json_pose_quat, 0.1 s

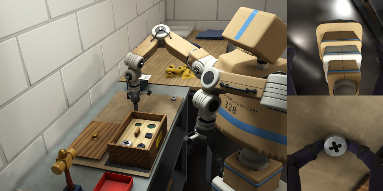R 255 -550 32, 0 0 -100, 49 87 0, 35, tips 0 -26 146, 0 26 147. L 345 35 147, 0 0 -100, 0 -100 0, 126, tips 0 75 146, 0 -74 147. Camera 925 590 815, -48 -75 -45, -83 56 -6
{"right": {"position": [0.255, -0.550, 0.032], "rotation": [0.002, -0.254, -0.967, 0.001], "gripper": 0.035, "thumb": [0.000, -0.026, 0.146], "index": [0.000, 0.026, 0.147]}, "left": {"position": [0.345, 0.035, 0.147], "rotation": [0.001, -1.000, 0.000, 0.001], "gripper": 0.126, "thumb": [0.000, 0.075, 0.146], "index": [0.000, -0.074, 0.147]}}

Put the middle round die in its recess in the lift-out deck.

{"right": {"position": [0.255, -0.550, 0.031], "rotation": [0.001, -0.254, -0.967, 0.001], "gripper": 0.019, "thumb": [0.000, -0.017, 0.143], "index": [0.000, 0.012, 0.141]}}
